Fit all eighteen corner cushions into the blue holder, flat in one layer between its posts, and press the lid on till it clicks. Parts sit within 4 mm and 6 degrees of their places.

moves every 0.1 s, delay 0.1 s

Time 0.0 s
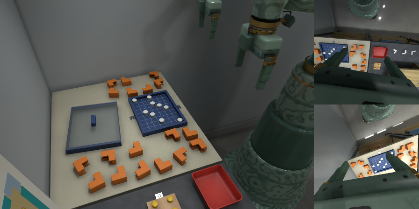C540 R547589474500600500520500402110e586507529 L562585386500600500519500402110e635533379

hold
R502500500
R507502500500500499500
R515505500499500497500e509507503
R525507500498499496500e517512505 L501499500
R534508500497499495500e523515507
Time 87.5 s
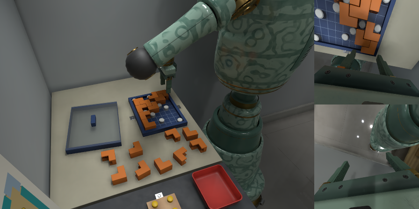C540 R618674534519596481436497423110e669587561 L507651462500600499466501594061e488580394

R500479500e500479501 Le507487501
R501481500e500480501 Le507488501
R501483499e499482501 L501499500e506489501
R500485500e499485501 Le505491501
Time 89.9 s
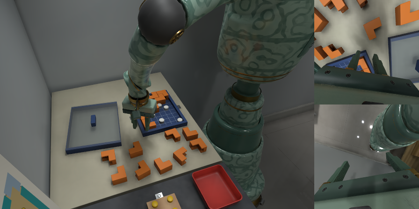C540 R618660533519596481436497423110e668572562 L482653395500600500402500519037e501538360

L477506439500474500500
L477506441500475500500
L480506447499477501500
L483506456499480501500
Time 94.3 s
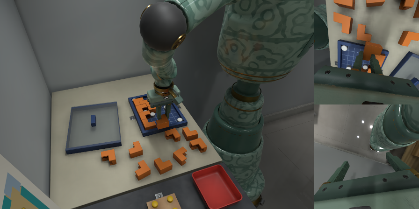C540 R618660533519596481436497423110e668572562 L504650409500600499406500465022e502543361

L518503524
L511503513
L505502506
hold
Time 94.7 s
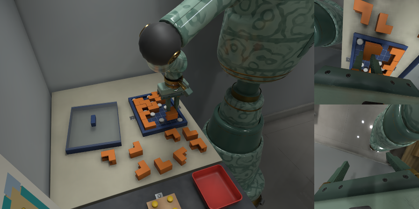C540 R618660533519596481436497423110e668572562 L513651423500600500407500464022e501553366

hold
hold
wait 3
L500502500
L501505500499501500500
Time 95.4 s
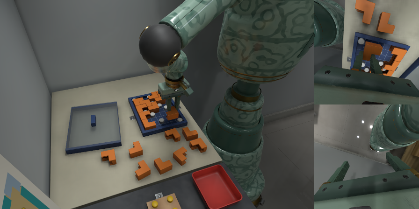C540 R618660533519596481436497423110e668572562 L514651424500600500407500464022e501554366

L501511500
L500516500
L500518500
L500515500
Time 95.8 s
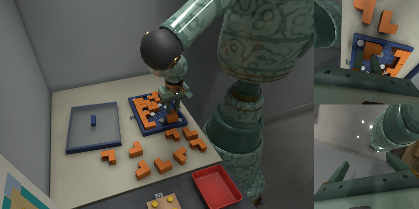C540 R618660533519596481436497423110e668572562 L514657424500600499406500465022e501557367

L501509499
L500504499501500500509
hold
L500500500500500500500
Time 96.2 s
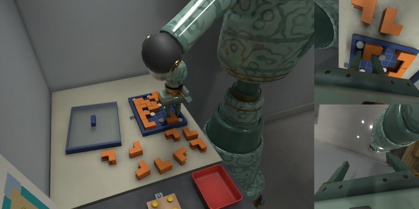C540 R618660533519596481436497423110e668572562 L514660424500600500406500465031e502560368

hold
hold
hold
L500485500
L501472499500500500531
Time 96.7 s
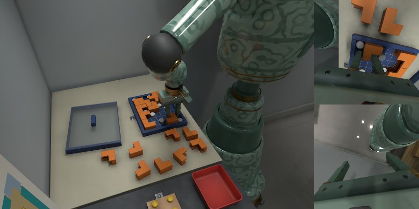C540 R618660533519596481436497423110e668572562 L514660424500600500406500465031e502560368

L504476493
L510489484
L518498469500499500500
L525501457500498500500
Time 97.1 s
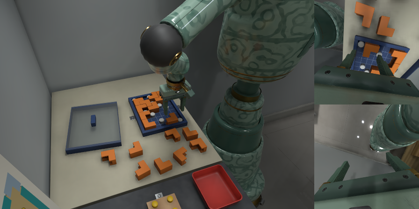C540 R618660533519596481436497423110e668572562 L516652421500600500406500465062e501553365

L530504450500498500500
L531506449
L528508453500499500500
L523509460
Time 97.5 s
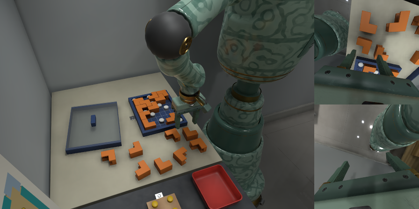C540 R618660533519596481436497423110e668572562 L527654401500600500407500463062e505545358

L516508473500499500500
L509506485
L504503494
L501501498
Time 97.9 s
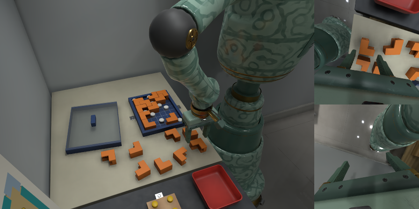C540 R618660533519596481436497423110e668572562 L534657389500600500408500462062e507544356

hold
hold
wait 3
L500500501
hold
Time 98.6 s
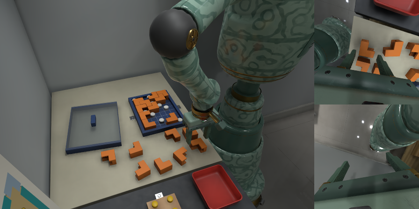C540 R618660533519596481436497423110e668572562 L535658389500600500408500462062e507544356

hold
hold
L500504500500499500500
L500508500
L500511500
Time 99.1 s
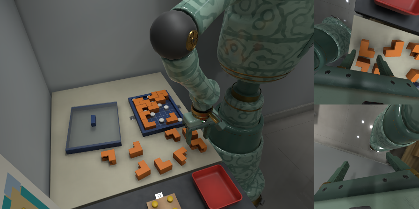C540 R618660533519596481436497423110e668572562 L535658389500600500408500461062e507544356

L500511500
L500507500
hold
hold
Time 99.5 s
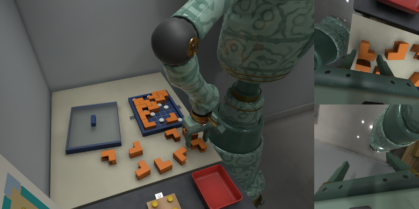C540 R618660533519596481436497423110e668572562 L535662389500600500408500461062e508548357

L500500500500500500482
hold
hold
hold
hold
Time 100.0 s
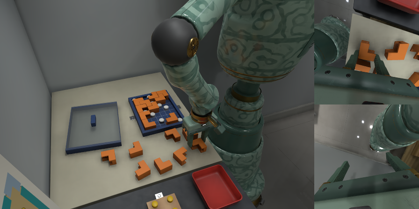C540 R618660533519596481436497423110e668572562 L535662389500600500408500461046e508548357

hold
L500479500
L500462500500501500500
L500469501500505500500
L499487503500512500500
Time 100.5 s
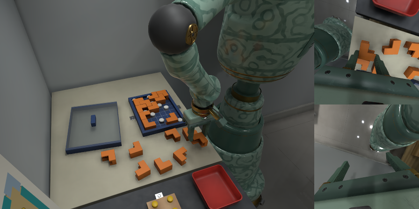C540 R618660533519596481436497423110e668572562 L535653389500600500407500462046e506541356

L498496506500522500500
L496498507500531500500
L496498508500536500500
L496498509500538500500
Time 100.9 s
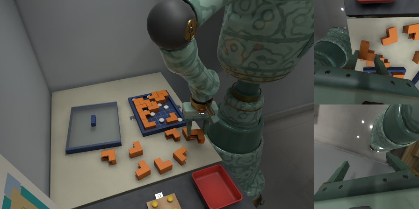C540 R618660533519596481436497423110e668572562 L533651391500600500400500496046e506539356

L496498509500539500500
L496498509501540500500
L496498509501540500500
L496498509500539500500
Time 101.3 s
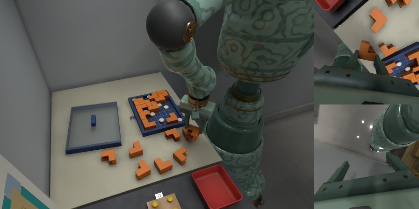C540 R618660533519596481436497423110e668572562 L532650395500600500414500551046e505539356

L495499509500539501500
L496499509500539500500
L496499509500539500500
L495499509501539500500
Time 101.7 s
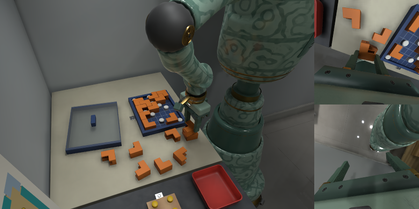C540 R618660533519596481436497423110e668572562 L530650399500600500455500589046e505541357

L495499509501539500500
L496499509500540500500
L496499509500540501500
L496499509501539501500
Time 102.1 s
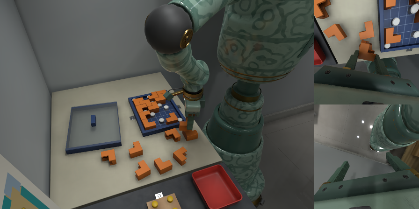C540 R618660533519596481436497423110e668572562 L528650403500600500511500599046e505542358

L496499509501539500500
L496499509500539500500
L495499509500539500500e495503505
L496499509500539500500
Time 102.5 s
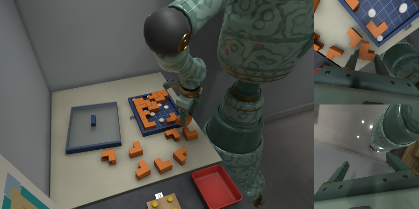C540 R618660533519596481436497423110e668572562 L526649406500600500557500582046e504544359

L495500509501540500500
L496500509501540500500
L496500509500539500500
L496499509500539500500
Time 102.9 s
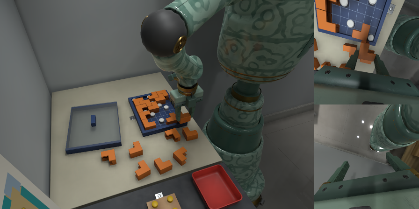C540 R618660533519596481436497423110e668572562 L524649410500600501595500532046e502545361

L496500509500539500500
L496500509501539500500
L496500508501539500500
L496500508500538501500
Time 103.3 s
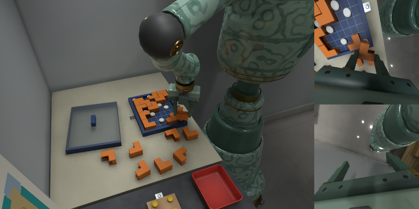C540 R618660533519596481436497423110e668572562 L522649414501600500597499476046e501547362

L497500506500528501500
L498500504500518500500e495500506
L499500503500512499500e490497510
L499500504501511500500e484494516
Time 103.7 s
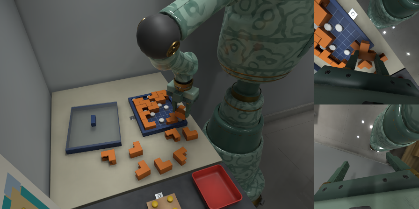C540 R618660533519596481436497423110e668572562 L521649416500600500583500444046e500548364

L500500504501511500500e481493519
L500499503500511500500e481492521
L500500503499514499500
L500500503499515500500
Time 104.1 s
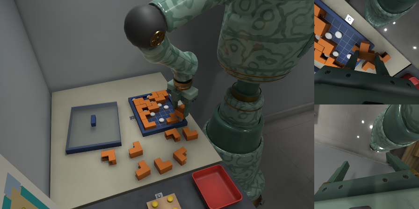C540 R618660533519596481436497423110e668572562 L521649418500600500571500429046e493546372

L499501502500510501500
hold
hold
L501499499
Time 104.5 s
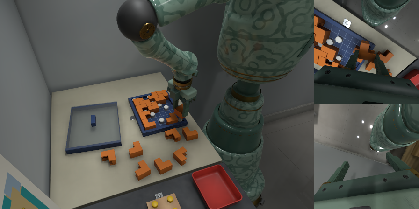C540 R618660533519596481436497423110e668572562 L520650419499600500562501421046e488544378

hold
L500500500499499500500
L500500500499494500500
L500500500500488500500e505502492
L500499500500478500500e511505484
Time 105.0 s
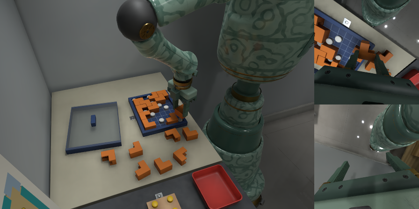C540 R618660533519596481436497423110e668572562 L520650418500600499564500423046e488544378

L499499499500470500500
L499499499500466500500e509503488
L500499500500464500500
L500500500500464500500
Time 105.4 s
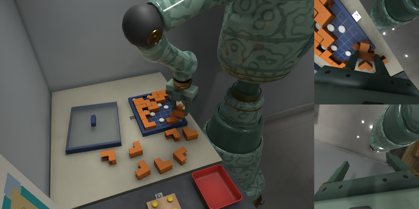C540 R618660533519596481436497423110e668572562 L520650418500600500589500454046e492546373

L500500500500464500500e506503493
L500500500500464500500
L500499500500464500500
L500499500500464500500
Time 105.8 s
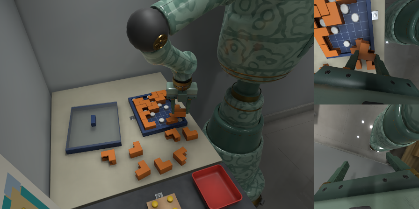C540 R618660533519596481436497423110e668572562 L520650418500600500600500505046e494547370

L500500500500464500500
L500500500500464500500
L500500500499464500500
L500499500499464500500
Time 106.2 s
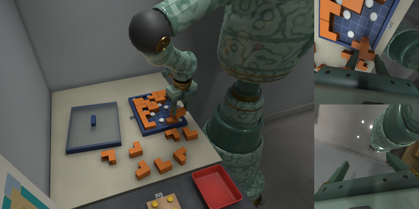C540 R618660533519596481436497423110e668572562 L520650418500600500584500554046e495548369

L500499500500465500500
L500500500500469500500
L500500500500475500500
L500500500500484500500
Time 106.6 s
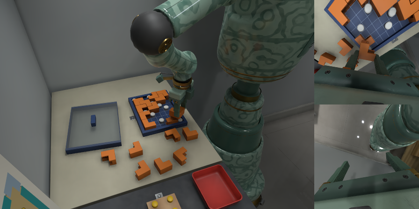C540 R618660533519596481436497423110e668572562 L520650418500600500548500588046e496548368

L500499500500491500500
hold
hold
L501496500
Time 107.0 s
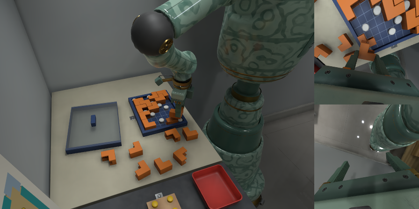C540 R618660533519596481436497423110e668572562 L520650418500600500533500595046e496548368

L500493500500499500500
L499493501500495500500
L499496502500489500500
L498497504500479500500
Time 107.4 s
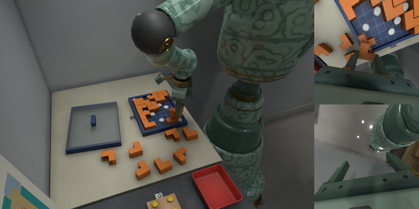C540 R618660533519596481436497423110e668572562 L520648418500600500531500595046e497547367

L497498505500470500500
L497499507500465500500
L497500507499463500500
L497500507499462500500
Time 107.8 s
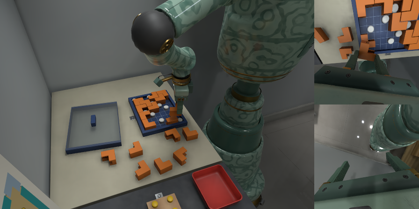C540 R618660533519596481436497423110e668572562 L519647421500600500491500600046e497548367

L497501507500462500500
L497502507500462500500
L496502507500462500500
L496502507500462500500
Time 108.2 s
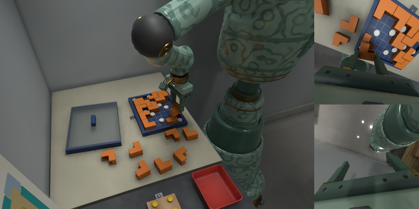C540 R618660533519596481436497423110e668572562 L518647424500600500440500580046e496550369

L497502507500462500500e497504506
L497503507500462500500
L496503507500462500500
L497504507500462500500
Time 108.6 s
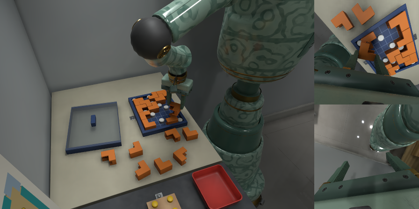C540 R618660533519596481436497423110e668572562 L516649427499600500407499537046e496552371

L497505507500462500500
L497505506500466500500
L497505505500472500500
L499504504500482500500
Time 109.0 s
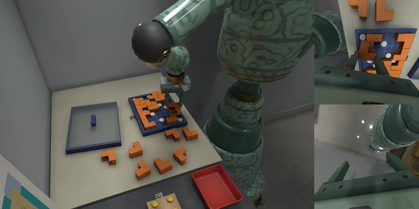C540 R618660533519596481436497423110e668572562 L515651430499600500401499484046e496555372

L499502502500490500500
L499501500500495500500
L500500500
hold
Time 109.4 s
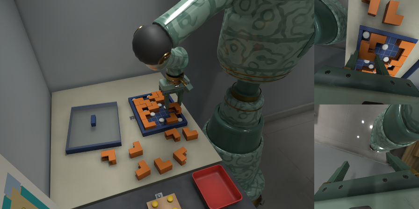C540 R618660533519596481436497423110e668572562 L514652431499600500406499465046e496557373

hold
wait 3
L500501500
L499503500
L500510500
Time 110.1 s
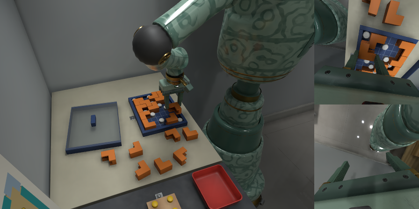C540 R618660533519596481436497423110e668572562 L514652431499600500406499465046e496557373

L500516500
L501518500
L500515500
L500509500
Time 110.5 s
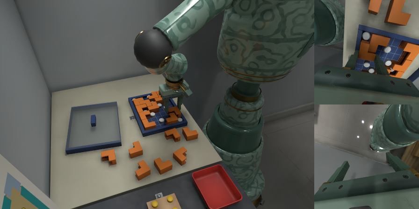C540 R618660533519596481436497423110e668572562 L514659431499600500406499465046e496560375

L500503499500500500509
hold
L500500500
hold
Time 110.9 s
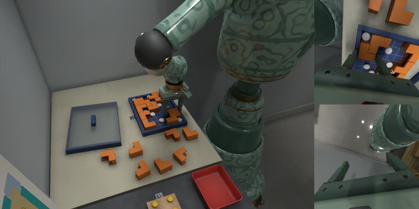C540 R618660533519596481436497423110e668572562 L514660431499600500406499466055e497561375

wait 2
L501485500
L500472498500500500483
L496477491500499500500
L492490482500498500500
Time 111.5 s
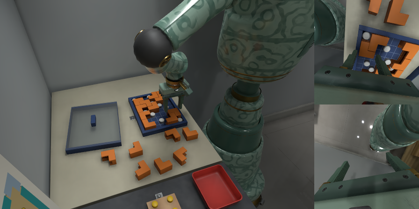C540 R618660533519596481436497423110e668572562 L514655431499600500406499465050e496558373

L485497466500496500500
L479498451500495500500
L474500442500494500500
L473502439500494500500
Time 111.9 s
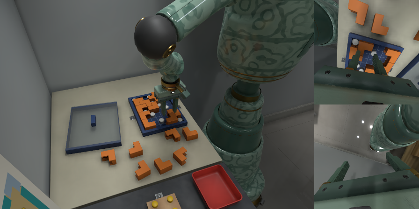C540 R618660533519596481436497423110e668572562 L508652417499600500408499461038e499548365

L473503438500494500500
L473504438500494500500
L473506438500494500500
L474507439500494500500
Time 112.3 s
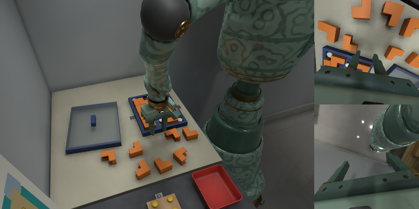C540 R618660533519596481436497423110e668572562 L497653392500600500412500453038e503534358

L476507445500495501500
L479507455500496501500
L486506470499497500500
L492504483
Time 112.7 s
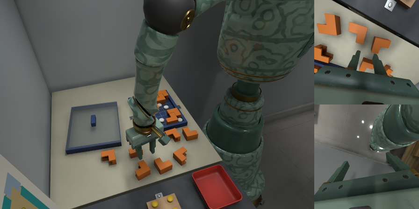C540 R618660533519596481436497423110e668572562 L488657369499600500416500446038e504532356

L497502493
hold
hold
hold
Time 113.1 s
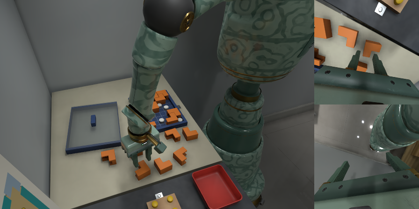C540 R618660533519596481436497423110e668572562 L486658364500600500417500445038e504533356

hold
L500503500
L500507499
L500510499
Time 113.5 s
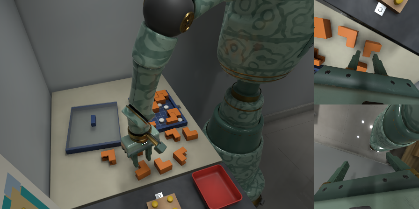C540 R618660533519596481436497423110e668572562 L486658364500600499417500445038e504533357

L500511500
L500507500
hold
hold
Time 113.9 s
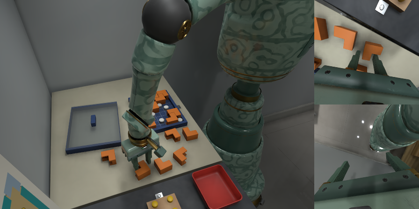C540 R618660533519596481436497423110e668572562 L486662364500600500416500445038e503537358

L501500500500500500482
hold
hold
hold
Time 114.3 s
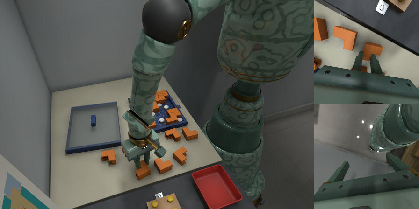C540 R618660533519596481436497423110e668572562 L486662364500600499416500445022e503537358

hold
L500500500500500500497
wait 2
L500479500
L500462501500499500500
L501467507500495501500
L505484518500490500500
